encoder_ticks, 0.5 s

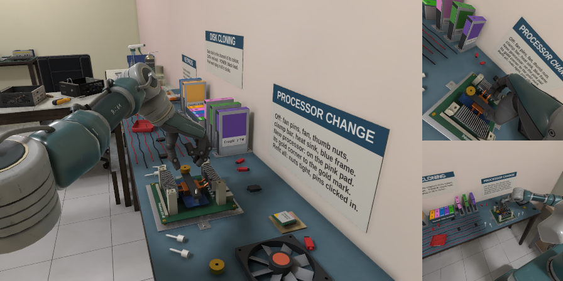R joints 75 55 -73 115 54 -76 55, 555 -150 106, 0 0 -100, 100 9 0, 35, tips 15 22 125, 24 72 126, 6 72 125, -10 40 66, -22 39 59. Torso joints 607. Base. Camera 371 -773 429, 34 86 -38, 93 -37 -1
2906,2669,1217,3355,2664,1183,2678,35,15,22,125,24,72,126,6,72,125,-10,40,66,-22,39,59,607,0,0,2048

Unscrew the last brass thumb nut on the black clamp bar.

2909,2552,1203,3334,2595,1078,2824,35,15,21,125,24,72,126,6,73,125,-10,40,65,-21,40,59,607,0,0,2048
